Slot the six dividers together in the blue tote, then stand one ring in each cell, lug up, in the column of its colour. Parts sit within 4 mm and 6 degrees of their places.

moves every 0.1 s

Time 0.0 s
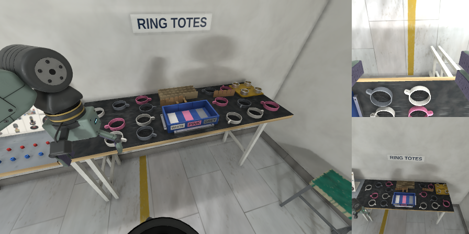C539 R445580305500600500403500476120e420543222 E487540

hold
Re497505503
Re493512506
Re493512506
hold
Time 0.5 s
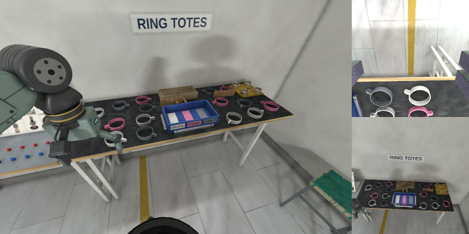C539 R445580305500600500403500476120e417546223 E487540

hold
hold
B502498500
B505494500
B510489500
B514484500
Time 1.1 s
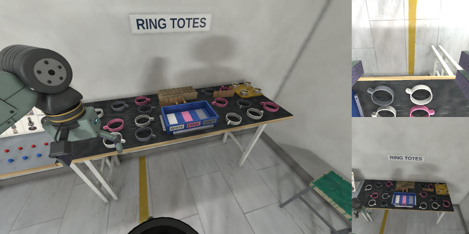C539 R445580305500600500403500476120e418547225 E487540

B518479500
B522474500
B525471500
B528468500
B531464500
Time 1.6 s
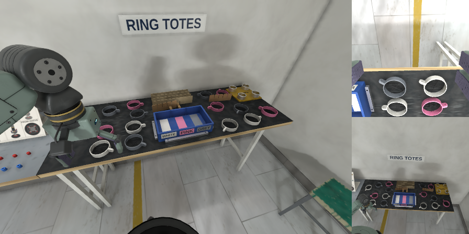C539 R445580305500600500403500476120e417547224 E487540

B534461500
B535460500
B537458500
B537457500
B537457499
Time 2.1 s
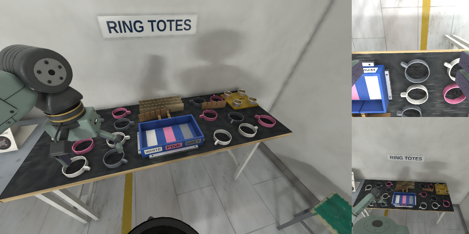C539 R445580305500600500403500476120e417547224 E487540

B537457499
B537458500
B535460500
B532462500
B530464500
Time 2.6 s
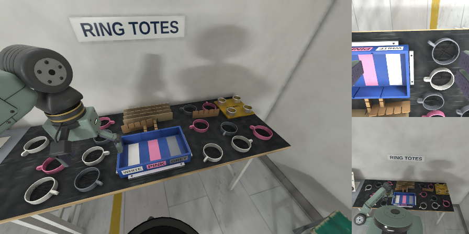C539 R445580305500600500403500476120e417547224 E487540

B528468500
B525472500
B521476500
B517480500
B513485500
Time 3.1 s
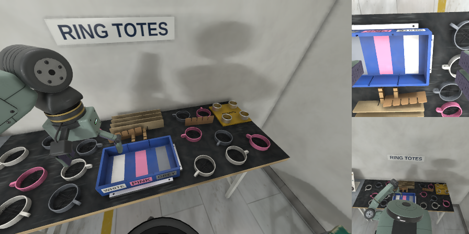C539 R445580305500600500403500476120e418547225 E487540

B509490500
B504495500
hold
hold
hold
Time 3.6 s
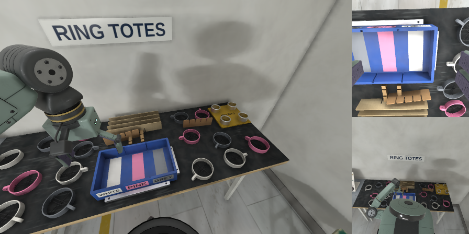C539 R445580305500600500403500476120e417547224 E487540

hold
hold
hold
R506501506500497500460
R514502514500493500460
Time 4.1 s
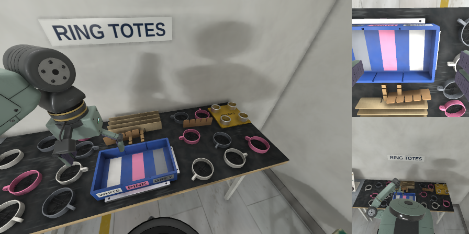C539 R447580307500600500404500473117e417546225 E487540

R525504524500488500460
R533505532500485500460e498488542
R539507538500482500460e495497557
R541508541500480500460e500495560
R543509542501479500460e505496562
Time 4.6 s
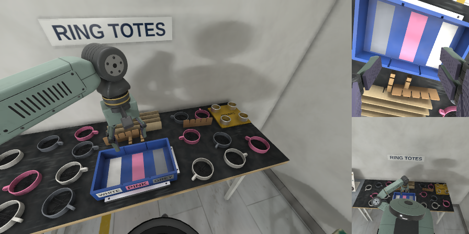C539 R463583324500600499415500448080e417540249 E487540

R543510541501479500460e508499561
R542511541501480499460e511505562
R542512542501480500464e515510563
R542514542501480500500e519510559
R541515540501480500500e524505552
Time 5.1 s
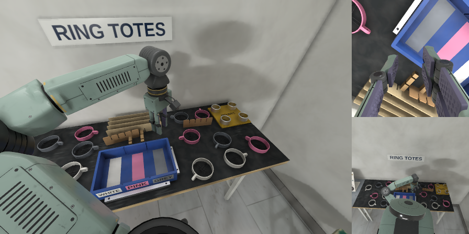C539 R488590348500600499443499418030e424542283 E487540

R540515539501480500500e525511551
R541517540501480500500e529511549
R539519539501481499500
R539519539501481499500
R537519538502482500500
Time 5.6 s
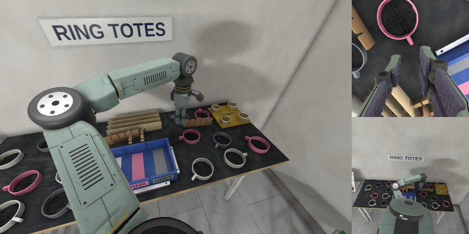C539 R510600370500600499477499403026e441546308 E487540

R537520537502482500500
R537521537501482500500
R535521536501482500500
R532520533501484500500
R526516528501487499500
